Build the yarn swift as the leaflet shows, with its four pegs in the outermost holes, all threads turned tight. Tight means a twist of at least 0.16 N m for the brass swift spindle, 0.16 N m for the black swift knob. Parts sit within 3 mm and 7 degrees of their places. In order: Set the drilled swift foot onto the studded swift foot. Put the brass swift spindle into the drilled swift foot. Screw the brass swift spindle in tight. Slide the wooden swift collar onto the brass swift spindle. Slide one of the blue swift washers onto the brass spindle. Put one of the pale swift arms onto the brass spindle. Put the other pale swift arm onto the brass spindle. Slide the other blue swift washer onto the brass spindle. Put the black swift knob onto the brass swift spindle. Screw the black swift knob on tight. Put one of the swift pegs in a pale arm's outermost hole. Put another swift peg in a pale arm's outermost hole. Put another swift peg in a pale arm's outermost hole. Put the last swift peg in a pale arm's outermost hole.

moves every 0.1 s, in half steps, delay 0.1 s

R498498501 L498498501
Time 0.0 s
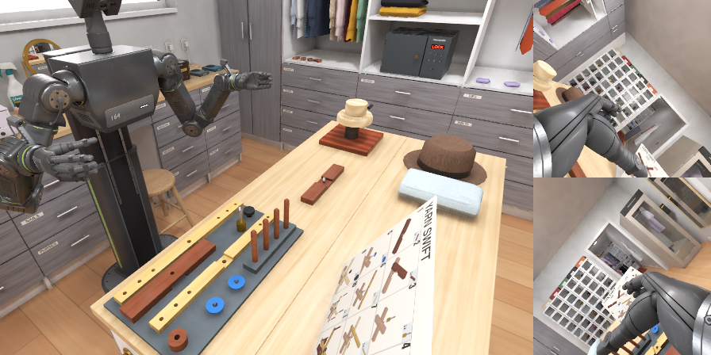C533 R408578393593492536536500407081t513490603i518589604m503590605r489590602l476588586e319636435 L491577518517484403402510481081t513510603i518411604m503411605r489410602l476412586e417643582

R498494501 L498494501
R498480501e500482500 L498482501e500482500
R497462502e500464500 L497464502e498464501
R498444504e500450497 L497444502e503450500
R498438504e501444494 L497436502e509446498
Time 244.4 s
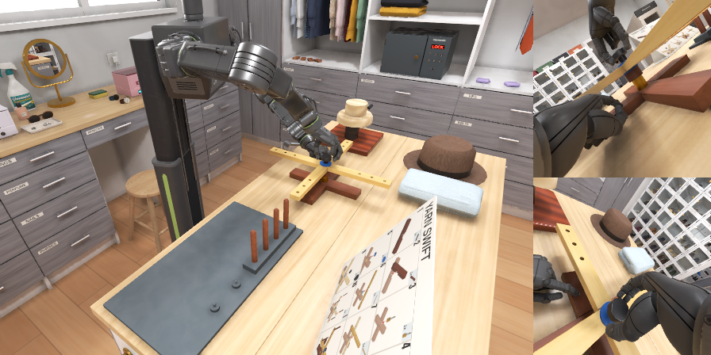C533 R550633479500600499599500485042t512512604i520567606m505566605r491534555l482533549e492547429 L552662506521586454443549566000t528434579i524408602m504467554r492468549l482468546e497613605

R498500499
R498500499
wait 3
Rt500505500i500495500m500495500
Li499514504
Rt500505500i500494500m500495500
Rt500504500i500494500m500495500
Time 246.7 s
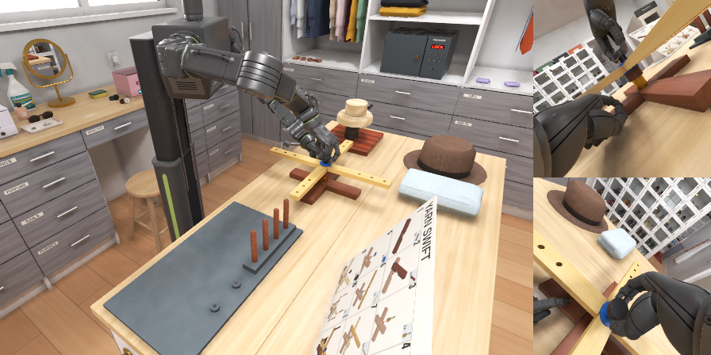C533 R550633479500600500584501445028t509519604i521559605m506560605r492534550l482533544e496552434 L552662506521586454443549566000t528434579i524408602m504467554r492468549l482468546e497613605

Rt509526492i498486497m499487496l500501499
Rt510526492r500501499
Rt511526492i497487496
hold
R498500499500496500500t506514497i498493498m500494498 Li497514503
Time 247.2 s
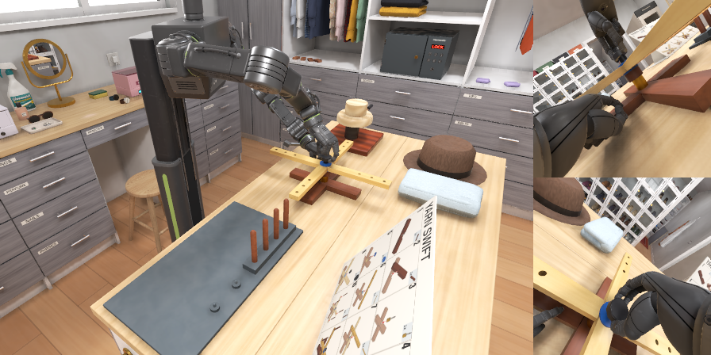C533 R550633478500600500574500432027t508519604i522558605m505559605r492535548l482535543e499550438 L552662506521586454443549566000t528434579i524408602m504467554r492468549l482468546e497613605

R497500501500486500500t499500500i501500500m501500500
R497500501500468500500t500499500i500501500m500501500
R497500501500446500500t500498500i500501500m500502500
R497500501502434501500t500498500i500502500m499502500 Li498514504
R497500501500432500500t500498500i500502500m500503500e461500453
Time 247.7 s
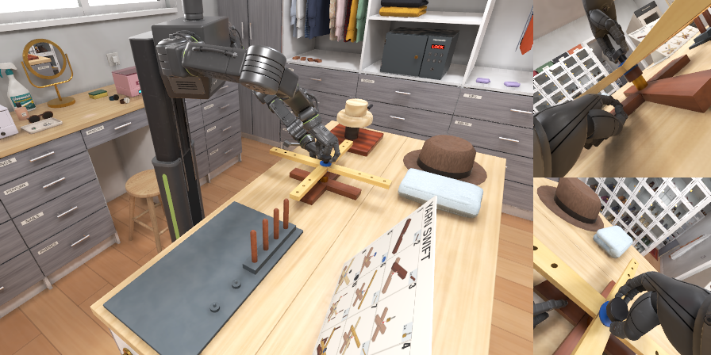C533 R549633478500600499587500450032t508517604i522561606m505561605r492535548l482535543e497550435 L552662506521586454443549566000t528434579i524408602m504467554r492468549l482468546e497613605

R499498502500446500500t502495500i499507500m500506500r500499503l500499503
R500498500500468500500t503496500i498507500
Rt504497501i498505500m500503500l501498503
Ri499500500r500500505l500499503
Rt502500500l500500503
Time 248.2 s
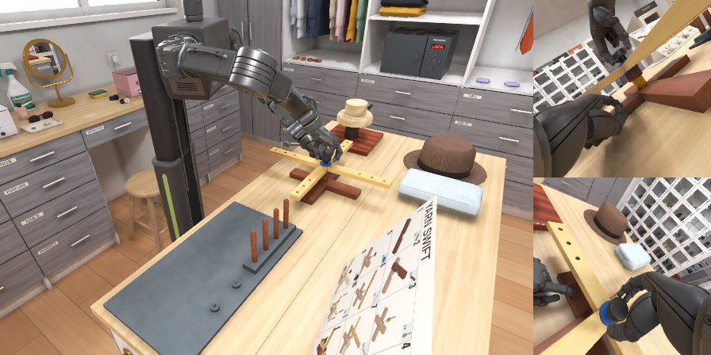C533 R549633478500600499597500478043t511512604i520569606m505567605r492534551l482533546e492549429 L552662506521586454443549566000t528434579i524408602m504467554r492468549l482468546e497614605

Rl500500503
Rr500500502
hold
R499500502l500500501
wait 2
Rt500505500i500495500m500495500
hold
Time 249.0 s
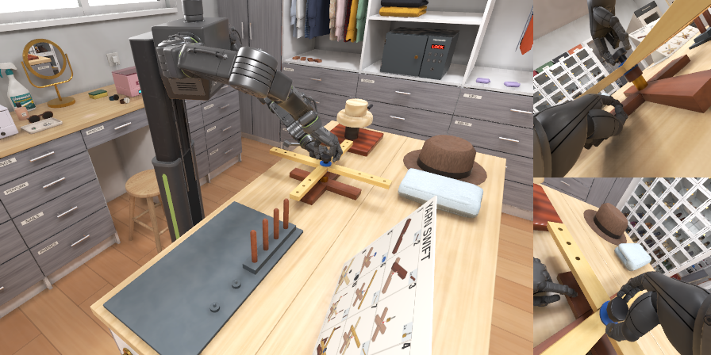C533 R549633478500600500597500478042t512512604i520567606m505567605r492534555l482533550e492549429 L552662506521586454443549566000t528434579i524408602m504467554r492468549l482468546e497614605

Ri500494500m500495500 Li499514504
Rt500504500i500494500m500495500
Rt500504500i500498500m500495500
Rt500499500i500498499m500499499
Rt501509498i499493498m500496498r500500499l501500499
Rt502518495i498489497m500491496r500500497l501500498
Rt502519495m500491497
Ri499488498m500491498l501500498
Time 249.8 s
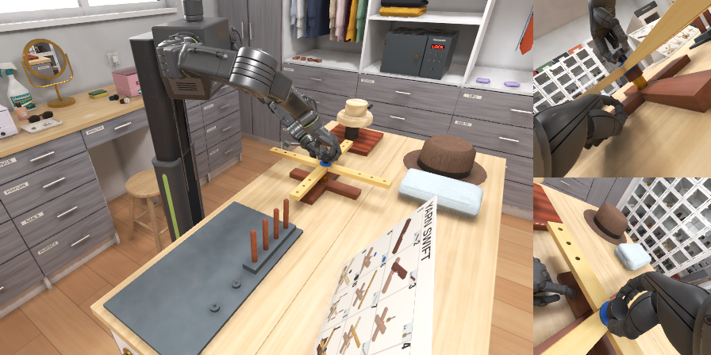C533 R550633478500600500597500478030t512518604i520561605m505560605r492534554l482533549e492550429 L552662506521586454443549566000t528434579i525408602m504467554r492468549l482468546e497614605

R499498502500504500500t502518495r500500498l500500498 Li498513504
R499498502500516500500t502519495m500490497r500500498
R499498502500534500500i498488497r500500498l500500498
R499498502500554500500t503521494i498487496m499489496r500500498
R499498502500566500500t504523493r500500498l500501498e531514537 Li498513503
